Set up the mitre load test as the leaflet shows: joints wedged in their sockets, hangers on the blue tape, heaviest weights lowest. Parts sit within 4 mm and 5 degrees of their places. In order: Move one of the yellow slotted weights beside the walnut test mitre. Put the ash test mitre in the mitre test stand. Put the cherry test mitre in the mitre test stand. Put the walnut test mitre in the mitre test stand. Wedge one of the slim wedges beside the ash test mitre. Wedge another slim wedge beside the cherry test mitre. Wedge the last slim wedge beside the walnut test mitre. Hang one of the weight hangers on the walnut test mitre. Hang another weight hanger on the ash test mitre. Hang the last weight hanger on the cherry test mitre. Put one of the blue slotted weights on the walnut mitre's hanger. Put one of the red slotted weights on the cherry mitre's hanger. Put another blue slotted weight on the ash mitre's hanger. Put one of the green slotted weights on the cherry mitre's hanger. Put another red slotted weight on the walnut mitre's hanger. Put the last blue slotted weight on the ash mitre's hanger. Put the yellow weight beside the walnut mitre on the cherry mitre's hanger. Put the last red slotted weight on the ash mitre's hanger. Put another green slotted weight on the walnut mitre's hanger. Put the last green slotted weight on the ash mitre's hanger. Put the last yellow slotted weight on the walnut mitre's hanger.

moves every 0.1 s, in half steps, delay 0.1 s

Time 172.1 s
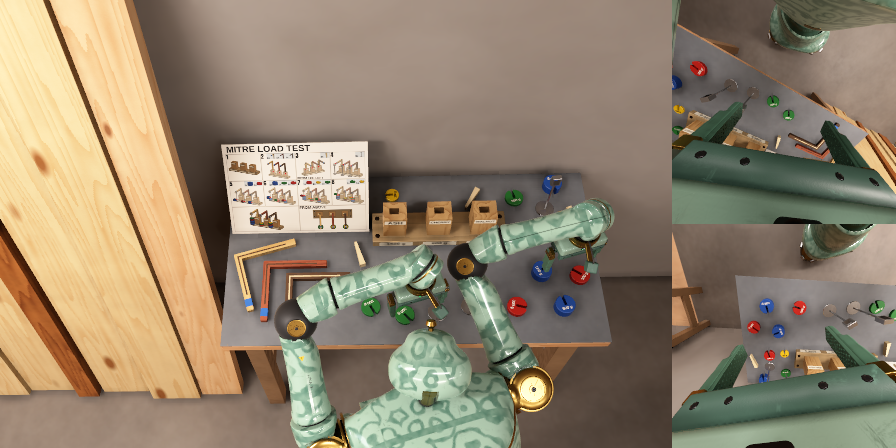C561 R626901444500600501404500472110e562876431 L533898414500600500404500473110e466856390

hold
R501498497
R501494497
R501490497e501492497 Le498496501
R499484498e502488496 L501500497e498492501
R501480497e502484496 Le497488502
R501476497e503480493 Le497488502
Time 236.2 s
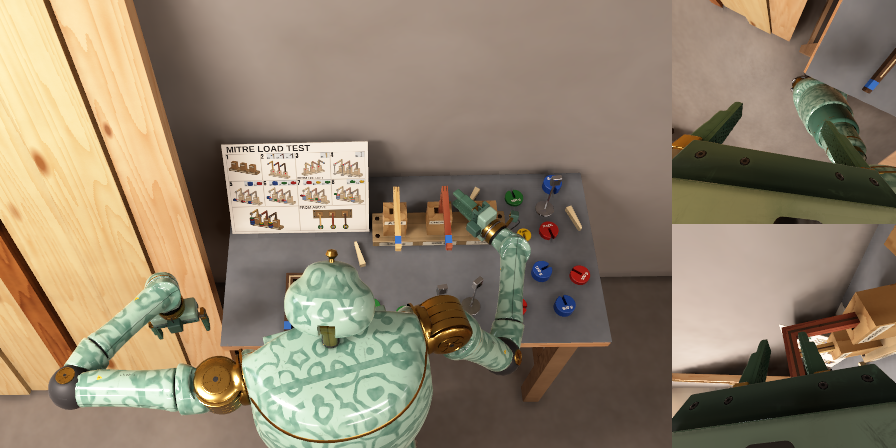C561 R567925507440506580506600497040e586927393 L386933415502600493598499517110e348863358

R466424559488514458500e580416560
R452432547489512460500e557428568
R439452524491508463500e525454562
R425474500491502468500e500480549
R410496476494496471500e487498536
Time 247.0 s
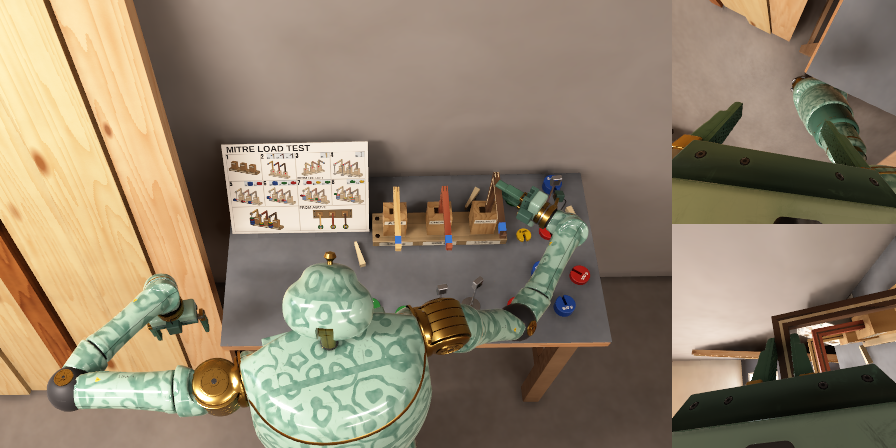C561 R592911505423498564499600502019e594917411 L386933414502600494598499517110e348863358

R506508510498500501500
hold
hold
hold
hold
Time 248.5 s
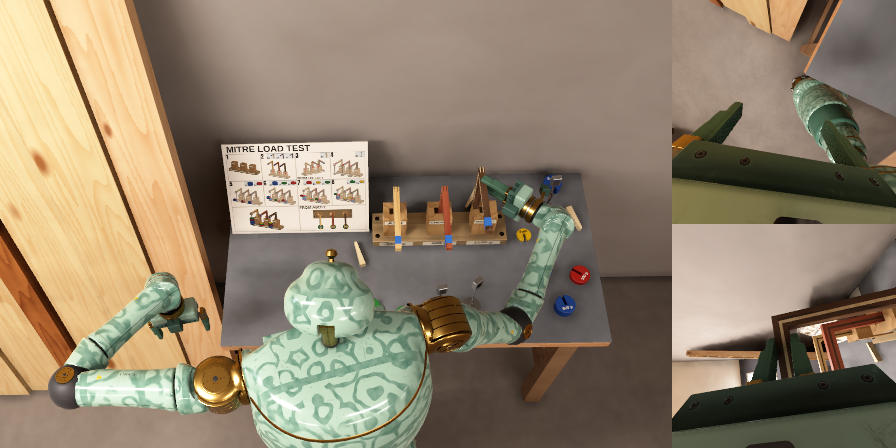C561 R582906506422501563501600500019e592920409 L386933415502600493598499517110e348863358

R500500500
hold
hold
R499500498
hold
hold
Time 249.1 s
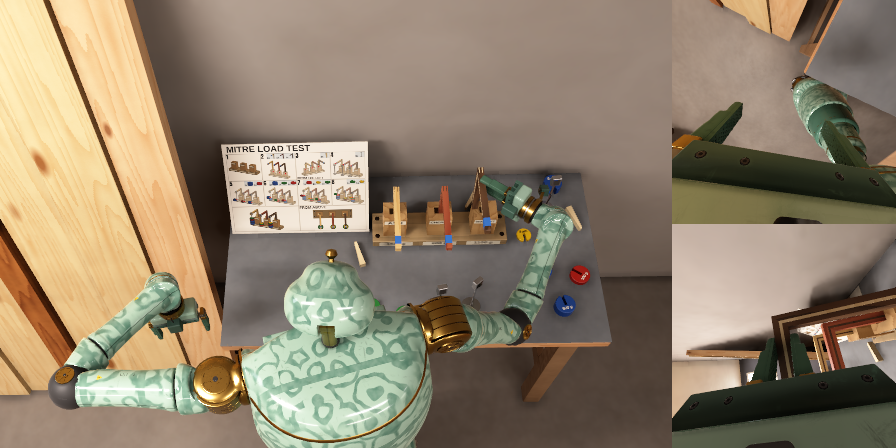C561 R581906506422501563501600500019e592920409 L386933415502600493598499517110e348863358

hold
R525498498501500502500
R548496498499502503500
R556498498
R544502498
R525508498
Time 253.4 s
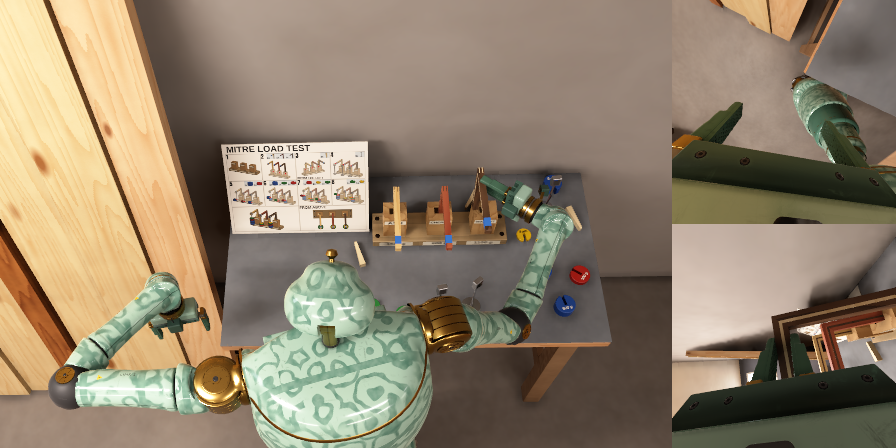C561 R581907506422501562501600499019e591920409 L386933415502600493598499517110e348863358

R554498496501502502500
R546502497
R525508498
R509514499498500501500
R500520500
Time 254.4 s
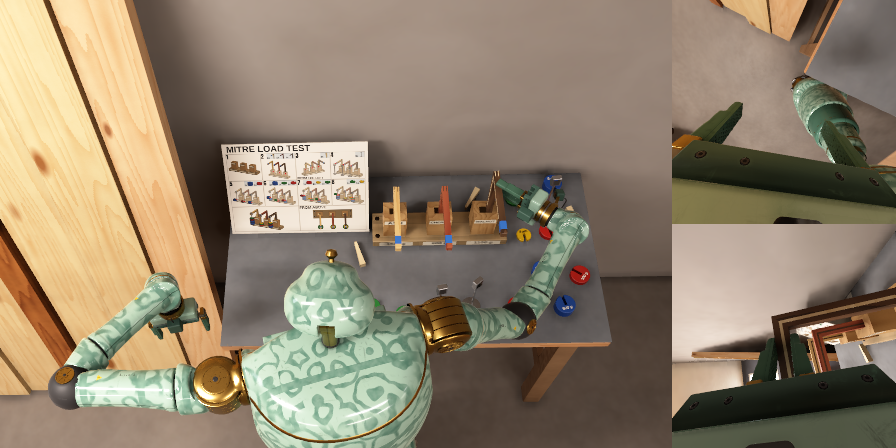C561 R592911505423500563499600499019e594917411 L386933415502600493598499517110e348863358

R498528501500500496500
R497542499
R498552504496500493500
R498554508 L504500507
hold
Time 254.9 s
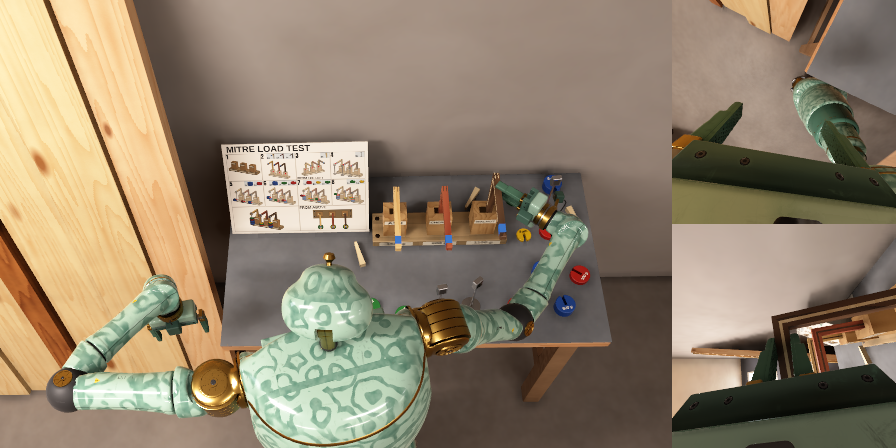C561 R592911504423498564500600503019e593918412 L386933414502600494598499517110e348863358

hold
hold
R506508510498500501500
hold
L504498507
L500500500
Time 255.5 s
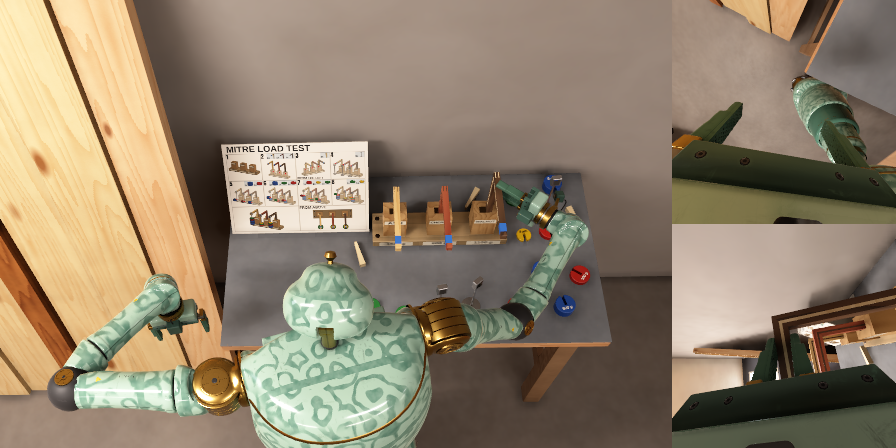C561 R593911505423497563498600503019e593918412 L386934415502600493598499517110e348863358

hold
R501506502
hold
R501502502
R500502500
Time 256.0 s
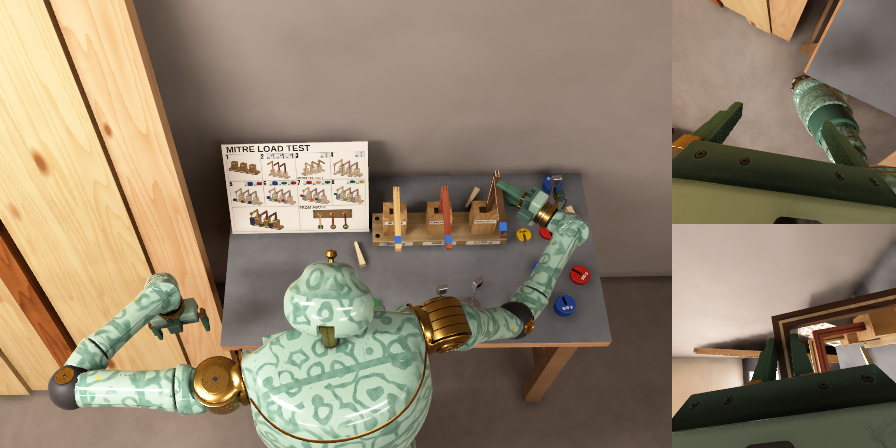C561 R593911505423497563498600503019e593918412 L386934415502600493598499517110e348863358

R500500500
R500490500497500499500
R498476501494500499500
R487470501494500499500
R471480502494500499500
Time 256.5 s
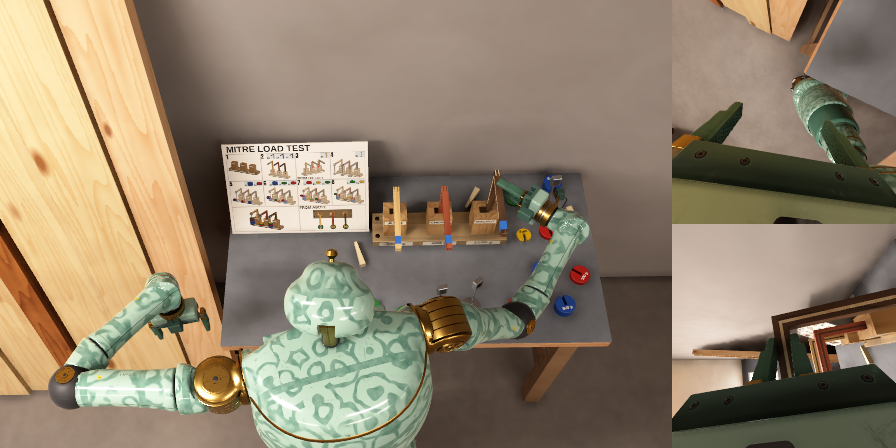C561 R592909505423499563499600501019e594917411 L386934415502600493598499517110e348863358

R454492503496498498500
R444500502
R458502501502498499500
R480502498
hold
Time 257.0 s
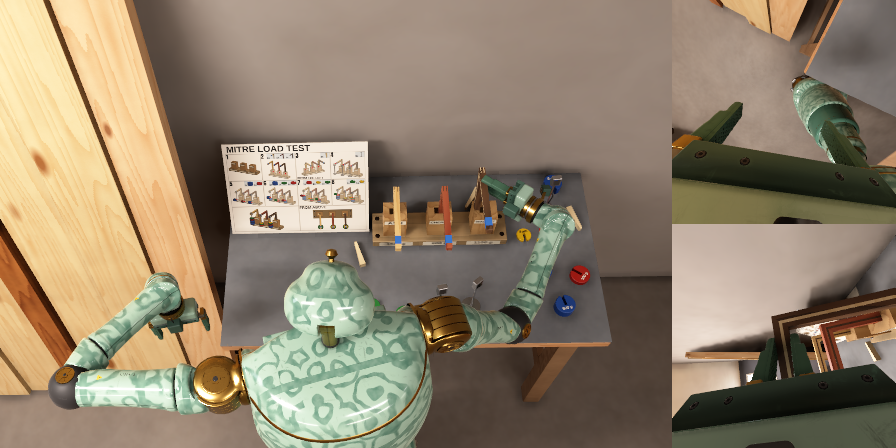C561 R582907506422502563501600499019e591921409 L386934415502600493598499517110e348863358

hold
hold
R500498500
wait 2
R502498499
hold
R500498500
hold
R507498500
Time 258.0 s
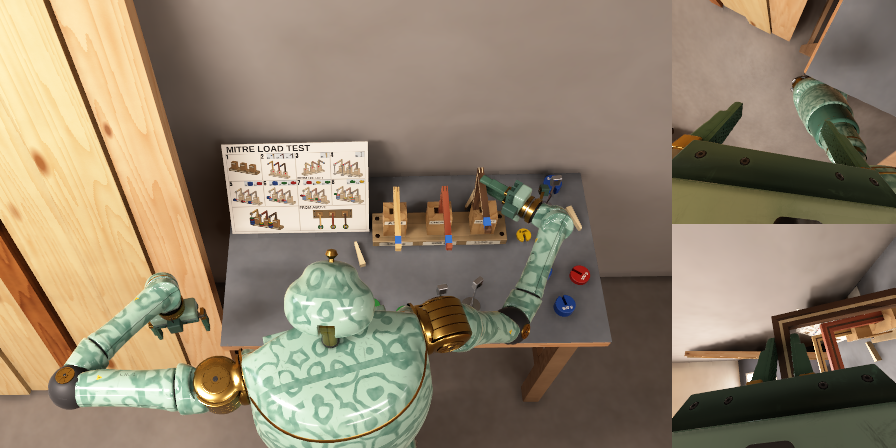C561 R581907506422502562501600499019e591921410 L386934415502600493598499517110e348863358

R529496498
R548494498499502503500
R550496497500502504500
R541502498
R522510498
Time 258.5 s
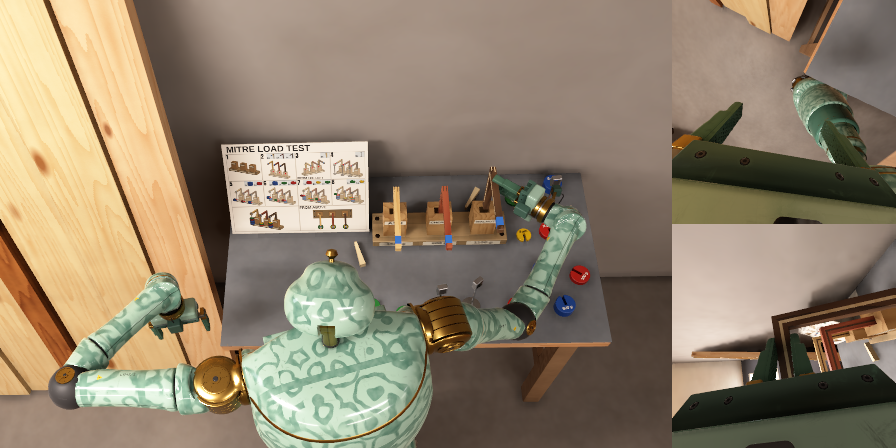C561 R590906506422500563499600499019e594917411 L386934415502600493598499517110e348863358

R507516500
R500522500
R499520498
R499512498
hold
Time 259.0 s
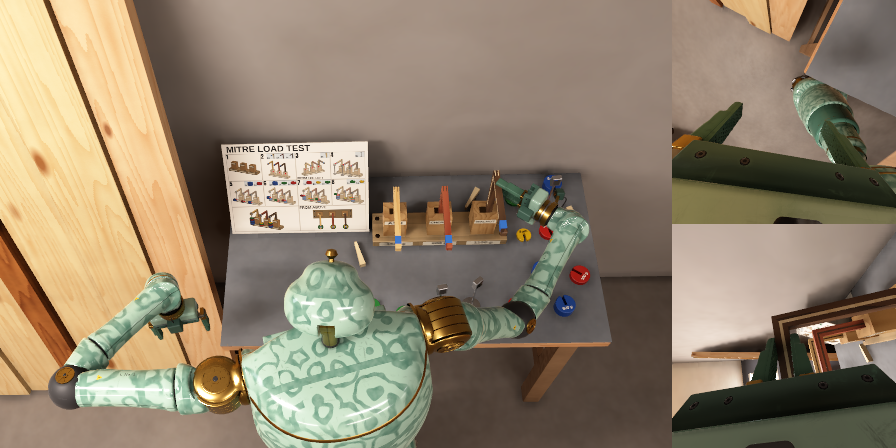C561 R592911506422500563499600499019e594917412 L386934415502600493598499517110e348863358

hold
hold
R500514500499500498500
R497528499
R496540500499500494500
R498552504
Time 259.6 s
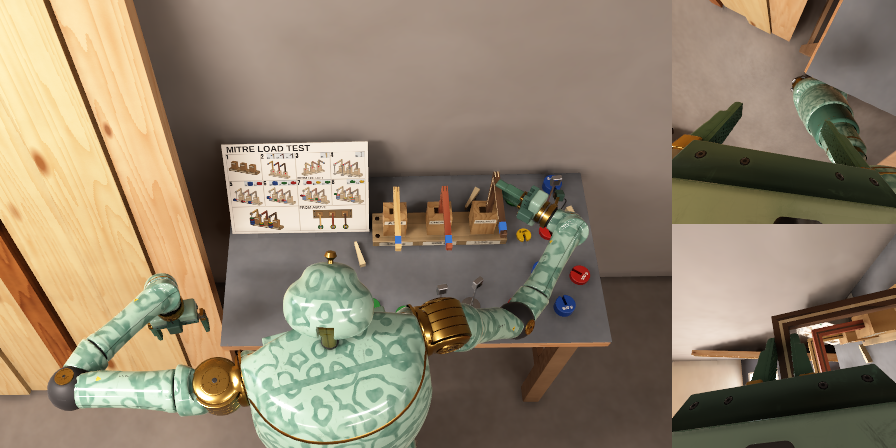C561 R592911505423499563499600501019e593917412 L386934414502600494598499517110e348863358

R500554507
hold
R506508510498500501500
hold
hold
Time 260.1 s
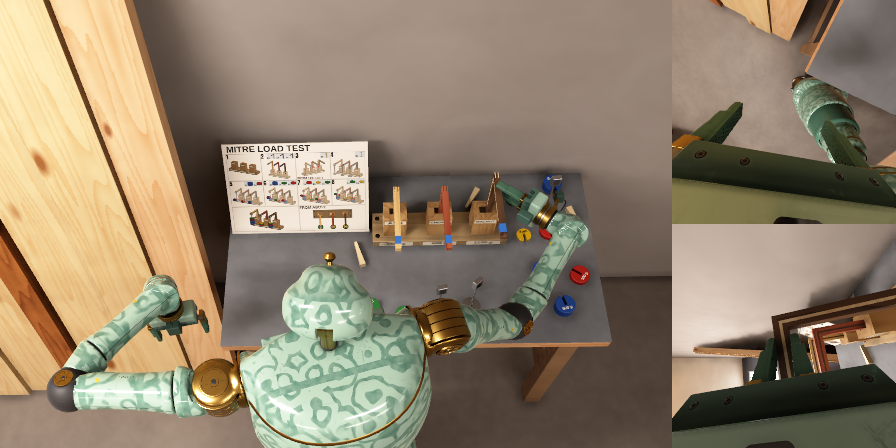C561 R592911505423497563498600503019e593918412 L386934414502600493598499517110e348863358

hold
hold
R501506502
hold
R500502500
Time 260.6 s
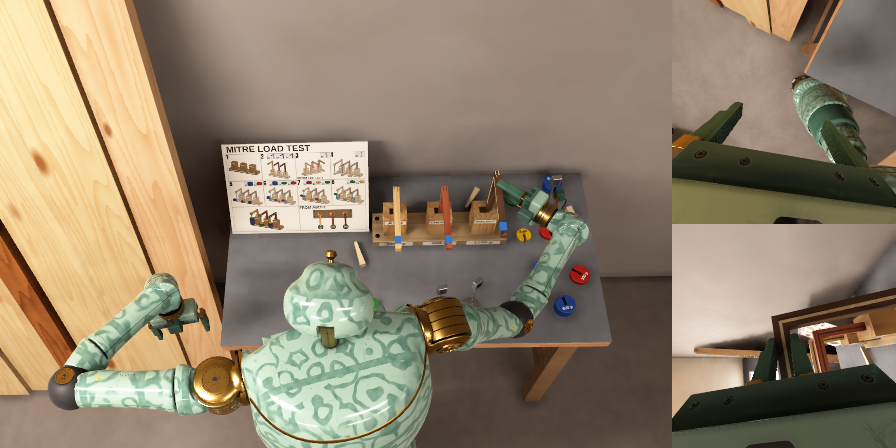C561 R593911505423497563498600503019e593918413 L386934415502600493598499517110e348863358

hold
R500498500
R500486500494500499500
R496472500493500497500
R481472500496500498500
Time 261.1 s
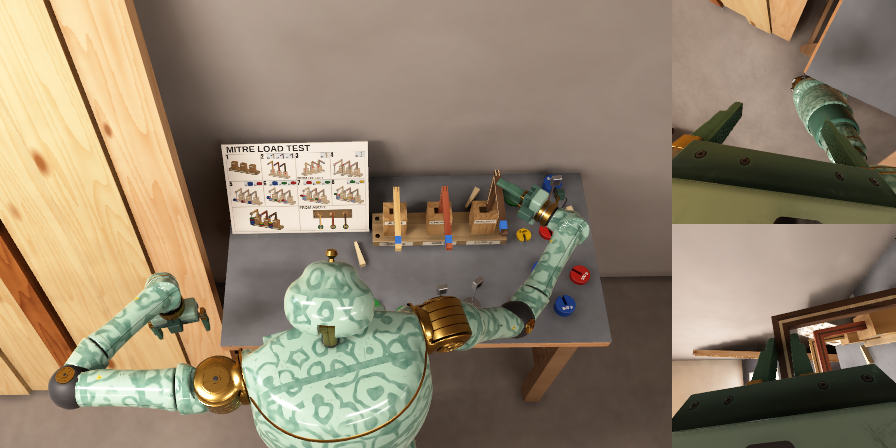C561 R592909506423499563499600501019e593918412 L386934415502600493598499517110e348863358

R465484501496500498500
R451496500
R446502501501498497500
R462504500
R486500500
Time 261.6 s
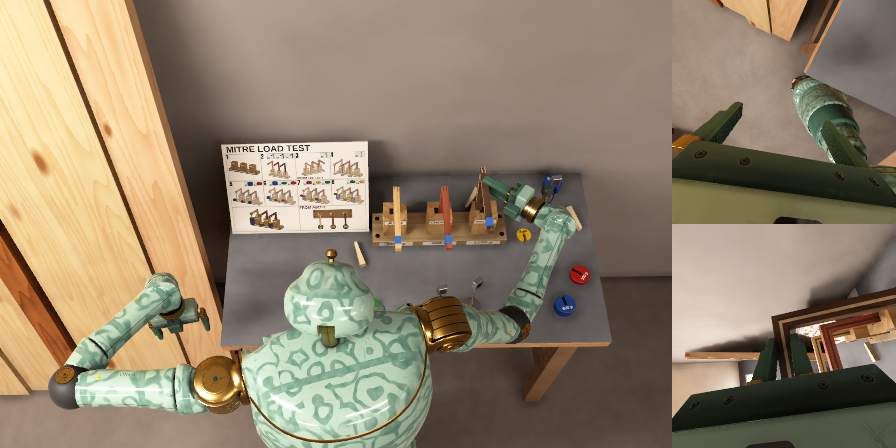C561 R582907506422502563502600499019e591920410 L386934415502600493598499517110e348863358

hold
hold
hold
hold
R525500498499500503500
R548500498499502506500
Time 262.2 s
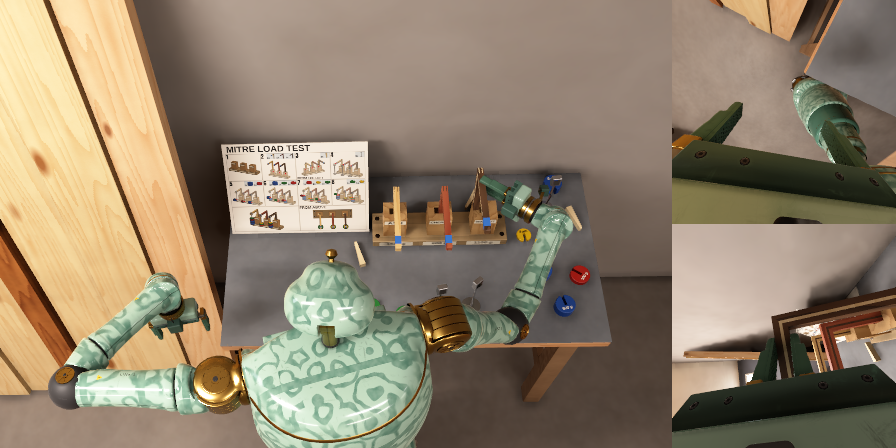C561 R581907506422502563502600499019e590921410 L386934415502600493598499517110e348863358

R551502499499502506500
R538508500
R521512499
R507516500
R502520499
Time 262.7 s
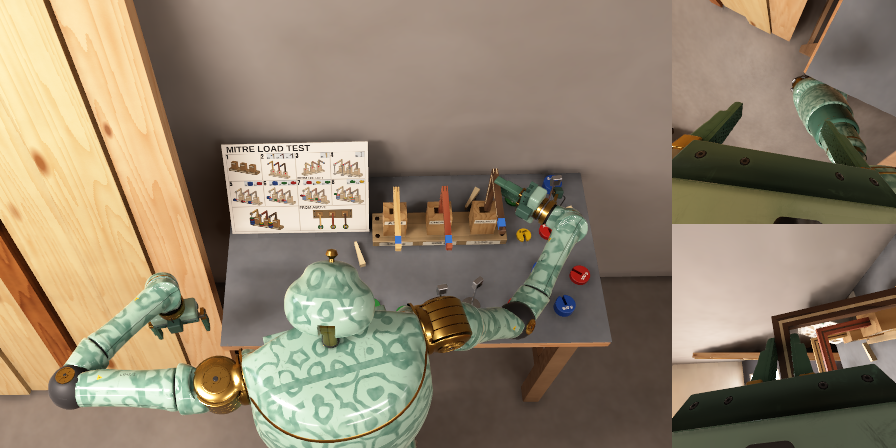C561 R591909506423500563499600498019e594917412 L386934415502600493598499517110e348863358

R499520498501500502500
R499514498
hold
hold
hold
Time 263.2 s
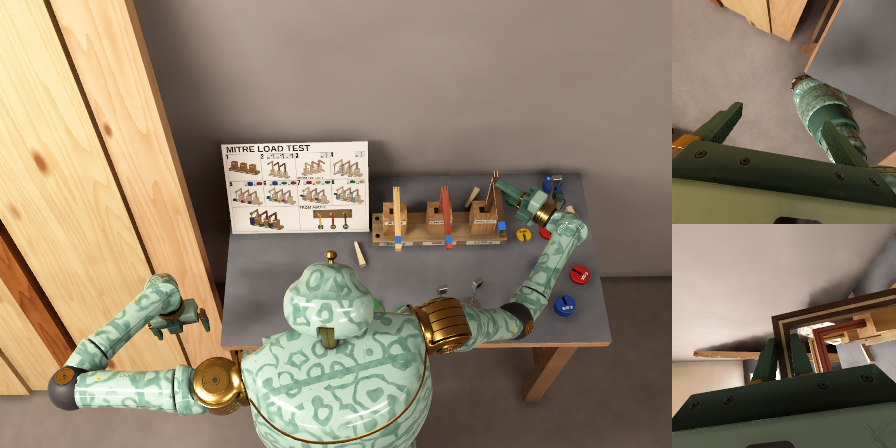C561 R592911505423498564498600500019e593918412 L386934414502600493598499517110e348863358

R498498504
R496486505497500499500
R485478502497500499500
R471478499501500497500
R456486497501498494500
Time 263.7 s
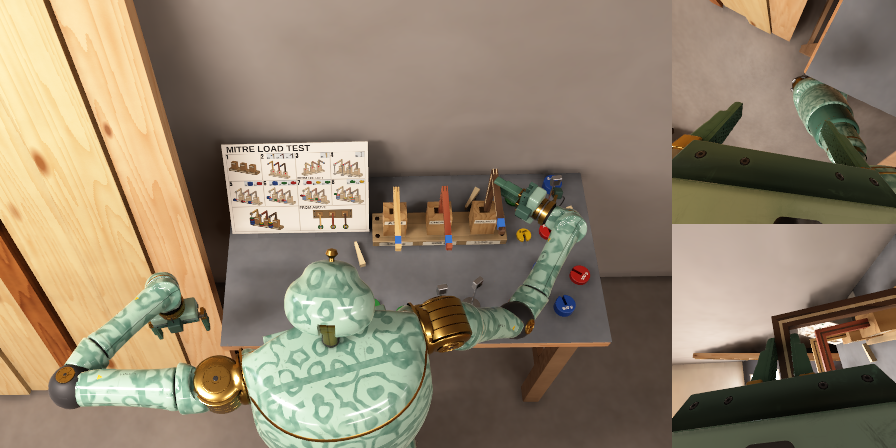C561 R590909506423500563499600498019e593918411 L386934415502600493598499517110e348863358

R448494500501498494500
R465498501e494508490
R486500500e501500494
R501498497500498500500e503496501
hold
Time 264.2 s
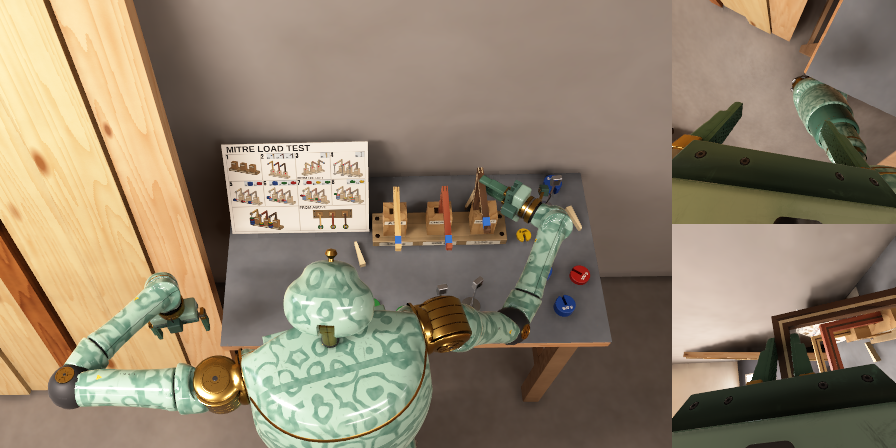C561 R581907506422502563502600499019e591921409 L386934415502600493598499517110e348863358

hold
R520498502501500502500
R539498502500500504500
R546500502500500504500
R540504503500500504500
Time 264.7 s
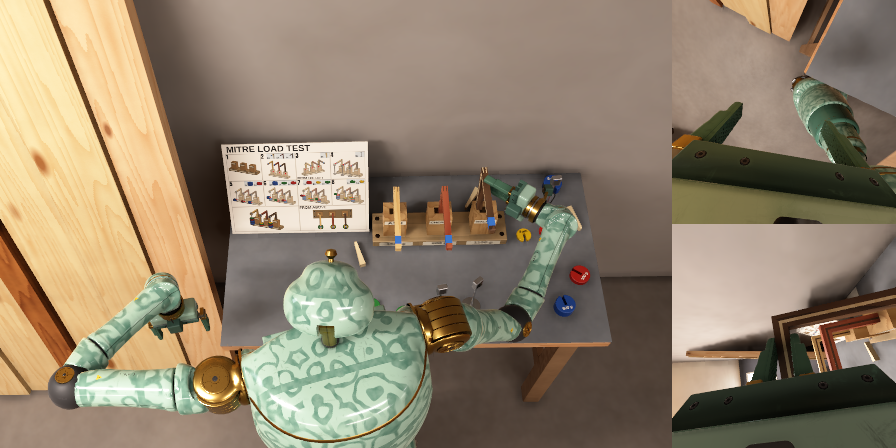C561 R585907506422501562500600499019e592919411 L386934415502600493598499517110e348863358

R524508501
R510508501
R503506501
hold
hold
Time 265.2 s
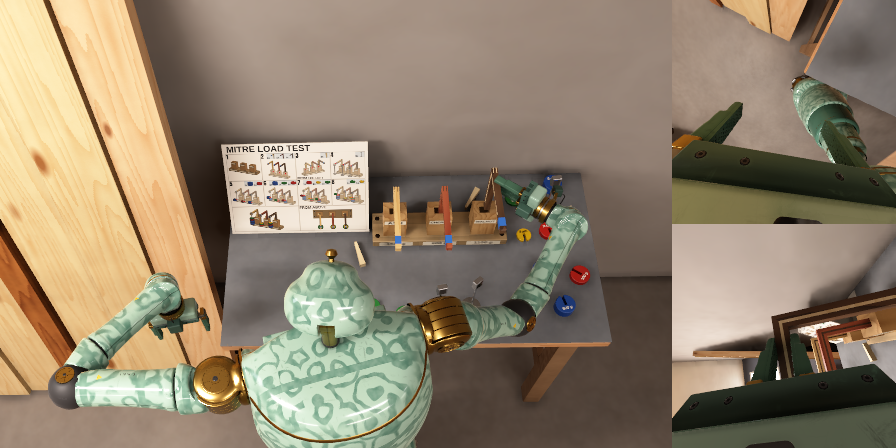C561 R591909507422499562498600499019e594916413 L386934415502600493598499517110e348863358

hold
R499506498
R501512497
R501516497
R501516497
hold
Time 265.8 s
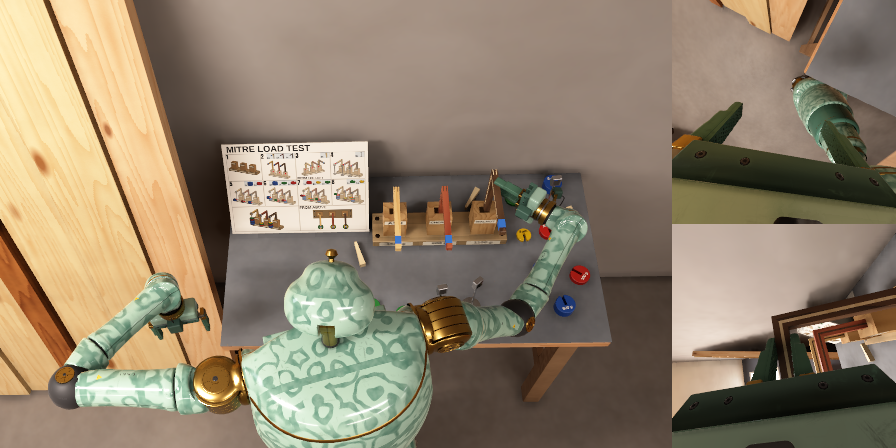C561 R591911506422499562498600499019e593917413 L386934415502600493598499517110e348863358

hold
R499508503
hold
R500500500
R497510499502500499500
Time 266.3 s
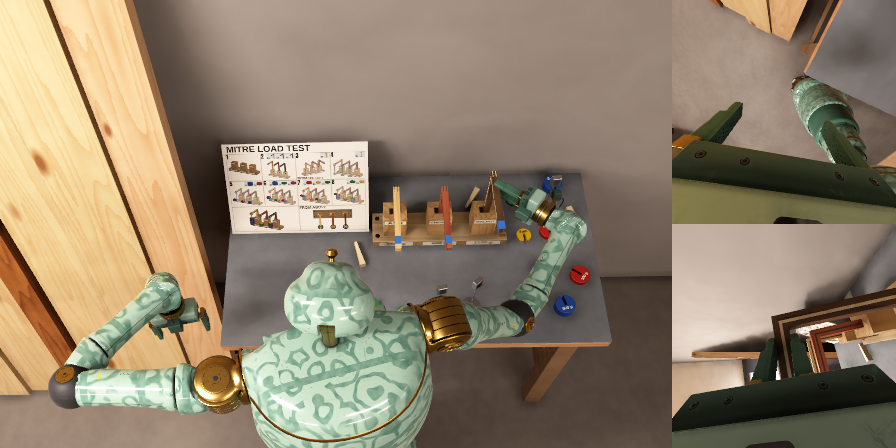C561 R591913506422500562498600498019e593917413 L386934415502600493598499517110e348863358

R497524499502500496500
R498532501
R498530501501500497500
R498518501501500497500
R498506501
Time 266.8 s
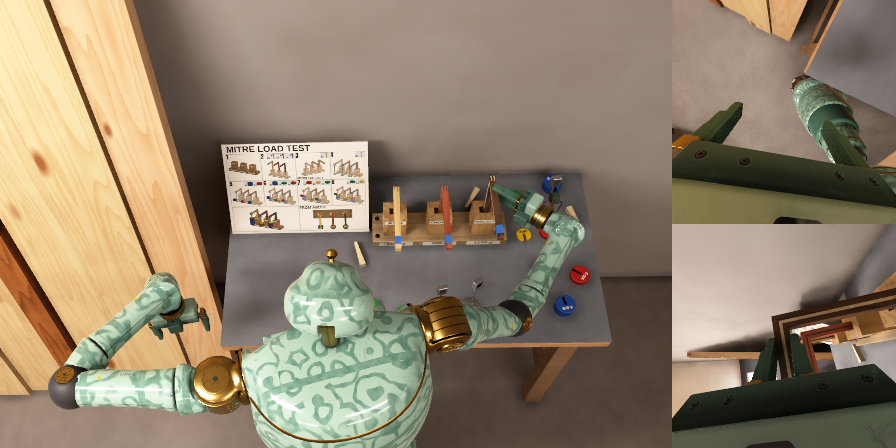C561 R591918506422501562500600499019e592918413 L386934415502600493598499517110e348863358

hold
hold
R500516500501500497500
R500530500500500496500
R500532500
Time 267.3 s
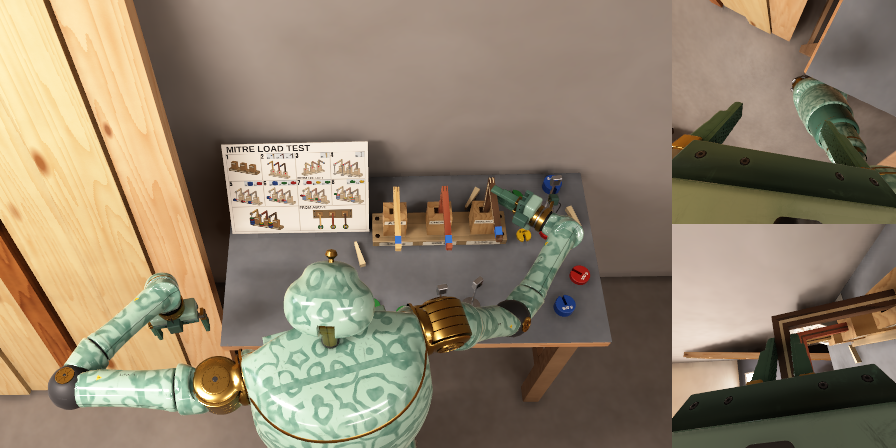C561 R590921506422502562501600499019e591918413 L386934415502600493598499517110e348863358

R503528501
R503524501e490504511
R506520501500500500500e488504515
R506518501
R506514501499500503500
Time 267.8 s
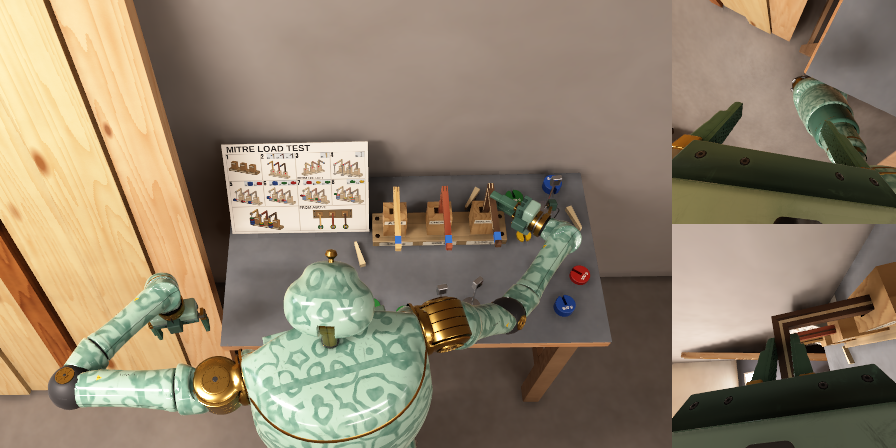C561 R591927506421501562501600499019e589919416 L386934415502600493598499517110e348863358

hold
hold
hold
R499504503499500498521
hold
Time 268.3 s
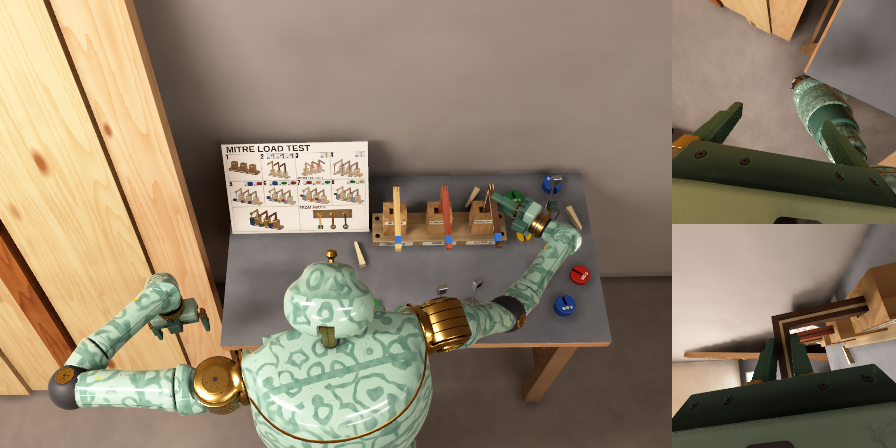C561 R591928506421500562500600499022e589919417 L386934415502600493598499517110e348863358

hold
hold
R516496495 L513492501497482499460
R539496490e515480512 L535480506494448499460
R547484489496500498500e517476513 L551468510492422498460
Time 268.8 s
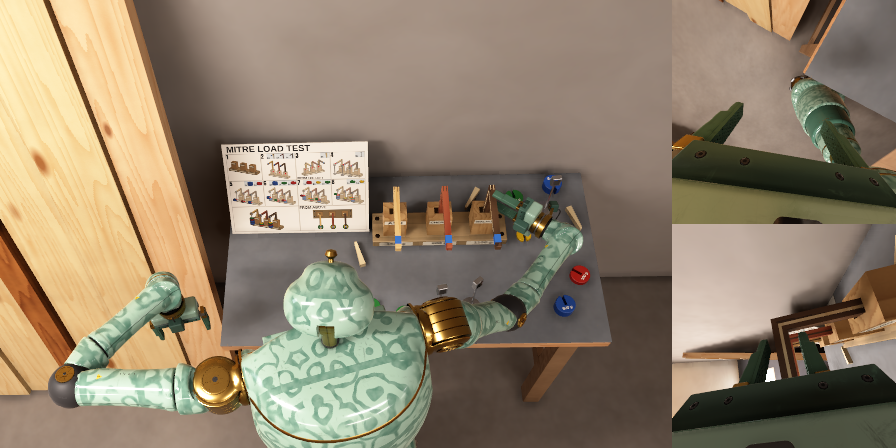C561 R593928506421501562500600499040e589918417 L388933415503600492596499527092e348863359

R534464490490500492500 L555466513489414497463
R508438490484500486489 L553468514489412497500
R485414491478500481500 L553468516489412497500
R466408491471498476500 L552470519489414497500
R456414490465498470500 L553472524487414499500e509472544
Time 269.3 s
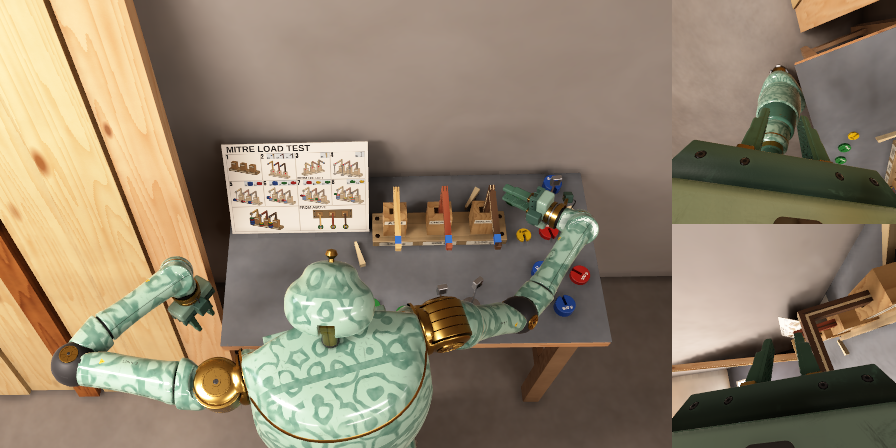C561 R597914503423518561512598485029e595915414 L402924419513599489549503587040e349859369

R451430486461498468500 L551476529485414498500
R450438484457496466500 L548478536483412499500
R457452484462496470500 L545480538483414499500
R469466489472498478500 L543482542482414497500
R483482492485500488500 L545484545480414498500
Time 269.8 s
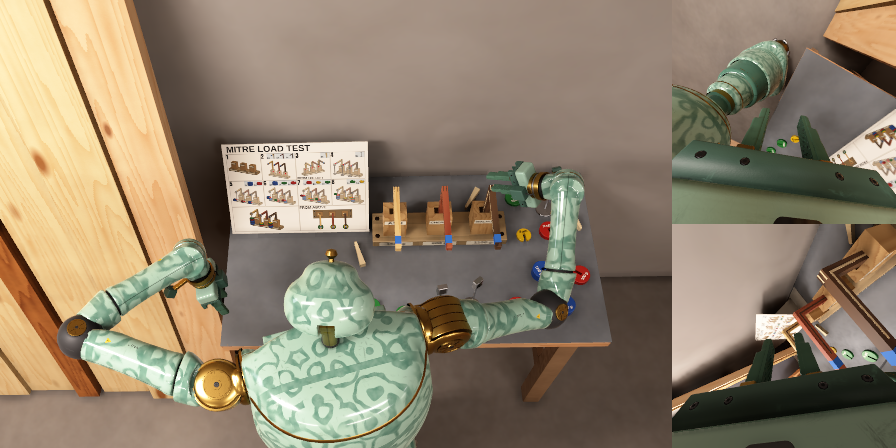C561 R585898500432557546538581455029e609898411 L415918428523597489474517595040e353852382

R495490496494500494500 L546486547478414499500
L545486550477416498500e526472545
L545486552477416498500e527470542
L543488553476418496500e532472544
L541488554475416497500e534474543
